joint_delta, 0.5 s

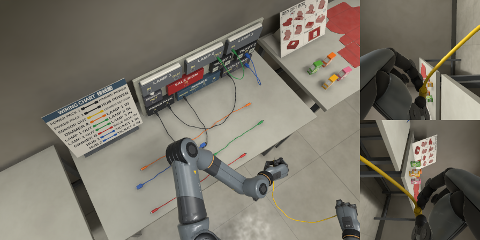R joints 10 59 -34 127 -3 -43 9, 584 -203 183, 71 -32 -62, 56 80 22, 0, tips 16 34 107, 25 56 109, 6 45 63, -14 43 56. L joints 86 71 -117 126 -16 -55 69, 580 132 177, 71 35 -61, -57 79 -21, 1, tips 17 -31 109, 24 -53 109, 6 -45 63, -14 -43 56. Torso joints 641. Base. Camera 66 278 1279, 34 26 -90, 61 -79 0

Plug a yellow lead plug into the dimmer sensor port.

R504499498498501498499500t503507496i499493496m500500500r500499500 L499501500498498504501499t502491497i499508495m500500501r500501501 B570503543
